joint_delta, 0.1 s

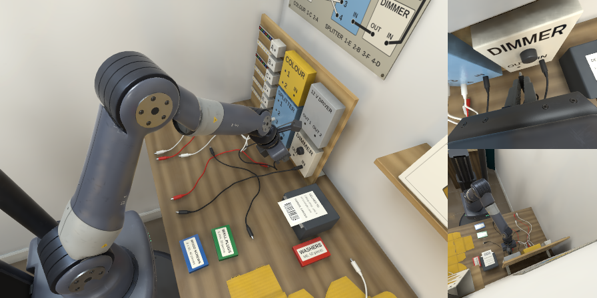R joints -19 39 83 -24 27 37, 632 159 90, 56 0 -83, 1 -100 1, 10. Torso joints 429. Base. Camera 267 -258 719, 24 61 -76, 94 -33 2

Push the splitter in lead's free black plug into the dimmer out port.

R504507485510505487490
